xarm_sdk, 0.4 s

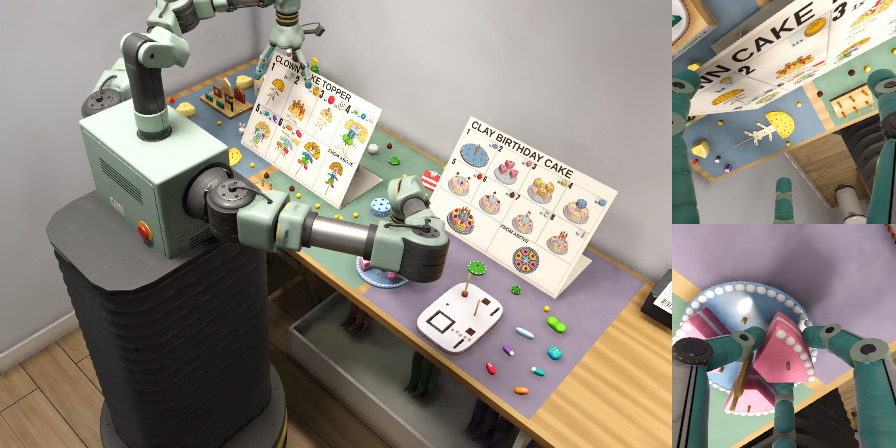R 420 -356 821, 0 0 -100, -97 -23 0, 37, tips 0 -26 146, 23 13 147, -23 14 146. L 577 205 1061, 0 0 -100, 0 -100 0, 142, tips 0 82 147, 71 -41 147, -71 -41 147. Base. Camera -529 -994 2018, 54 49 -68, 69 -72 4
right.set_servo_cartesian([419.9, -355.8, 821.3, 179.9, -0.2, -76.8])
right.set_gripper_position(222)
right.move_thumb(0.0, -26.3, 146.2)
right.move_index(22.8, 12.8, 146.6)
right.move_middle(-23.4, 14.1, 146.0)
left.set_servo_cartesian([576.8, 205.3, 1061.2, -179.9, 0.1, 0.0])
left.set_gripper_position(850)
left.move_thumb(0.0, 82.0, 146.6)
left.move_index(71.1, -41.1, 146.5)
left.move_middle(-71.1, -41.1, 146.5)
base.move(0.0, 0.0, 0.0)

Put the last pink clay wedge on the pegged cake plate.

right.set_servo_cartesian([420.1, -356.1, 809.8, 180.1, -0.2, -76.7])
right.set_gripper_position(133)
right.move_thumb(0.0, -20.1, 144.2)
right.move_index(14.4, 7.8, 143.5)
right.move_middle(-15.4, 9.8, 143.0)
left.set_servo_cartesian([576.8, 205.3, 1061.3, -180.0, 0.1, 0.0])
base.move(-0.1, 0.0, 0.0)
